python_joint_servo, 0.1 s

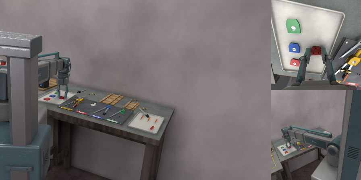R joints 9 85 106 106 0 -84 -1, 711 -101 24, 0 0 -100, -14 -99 0, 33. Torso joints 606. Base. Camera -797 -334 607, 94 -16 -31, -12 -98 13
arm.servo_j([0.152, 1.475, 0.106, 0.106, -0.001, -1.473, -0.014])
arm.gripper.move(0.033)
torso.move(0.606)
base.move(0.000, 0.000, 0.000)

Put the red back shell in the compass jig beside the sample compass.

arm.servo_j([0.169, 1.509, 0.103, 0.103, -0.001, -1.507, -0.014])
arm.gripper.move(0.028)
